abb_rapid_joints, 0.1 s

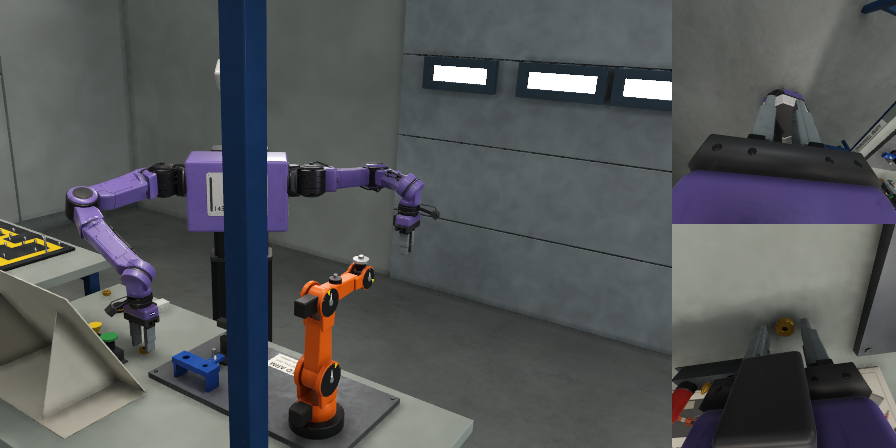R joints 85 51 70 96 -74 -78 -71, 504 -254 30, 0 0 -100, 64 77 0, 46. L joints 97 128 90 123 -50 -119 -89, 246 550 215, 0 -1 -100, 82 -57 1, 26. Torso joints 747. Base. Camera 2165 109 925, -95 10 -31, 10 99 3
T_ROB_R: MoveAbsJ [85.2,51.2,69.7,95.8,-73.6,-78.3,-71.5], vmax, fine, tool0;
T_ROB_R: g_MoveTo 45.8;
T_ROB_L: MoveAbsJ [96.6,127.8,90.2,123.0,-49.7,-119.1,-89.4], vmax, fine, tool0;
T_ROB_L: g_MoveTo 25.5;
Set_torso [746.6];
Set_base [0.0,0.0,0.0];

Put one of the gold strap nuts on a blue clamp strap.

T_ROB_R: MoveAbsJ [83.9,50.2,69.4,94.4,-74.4,-77.2,-71.9], vmax, fine, tool0;
T_ROB_L: MoveAbsJ [96.6,127.9,90.1,123.0,-49.8,-119.1,-89.5], vmax, fine, tool0;
